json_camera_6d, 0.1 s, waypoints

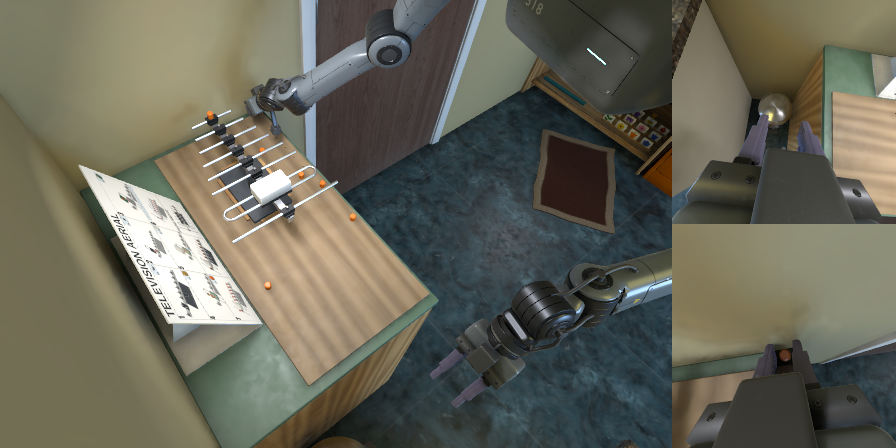R -255 -366 1342, -45 -9 89, 80 -49 35, 25. L 194 276 735, -56 71 43, -56 -71 43, 44. Base. Camera 967, 4 -54 -84
{"right": {"position": [-0.255, -0.366, 1.342], "rotation": [-0.409, -0.865, -0.290, 0.796, -0.494, 0.351], "gripper": 0.025}, "left": {"position": [0.194, 0.276, 0.735], "rotation": [-0.608, 0.007, -0.794, -0.565, -0.707, 0.426], "gripper": 0.044}, "base": [0.000, 0.000, 0.000]}

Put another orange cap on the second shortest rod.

{"right": {"position": [-0.255, -0.366, 1.342], "rotation": [-0.415, -0.862, -0.290, 0.791, -0.499, 0.354], "gripper": 0.000}, "left": {"position": [0.195, 0.276, 0.735], "rotation": [-0.608, 0.008, -0.794, -0.565, -0.707, 0.426], "gripper": 0.044}, "base": [0.000, 0.000, 0.000]}
